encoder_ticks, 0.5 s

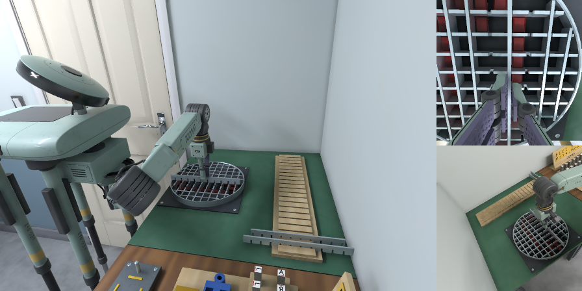R joints 50 116 -57 123 -49 100 -95, 507 126 954, -1 -1 -100, 1 -100 1, 4. Torso joints 518. Base. Camera 786 -651 1444, -24 88 -41, 97 23 -7
2611,3373,1405,3445,1492,3191,964,4,518,0,0,2048

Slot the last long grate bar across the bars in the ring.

2616,3359,1386,3477,1465,3167,977,0,518,0,0,2048
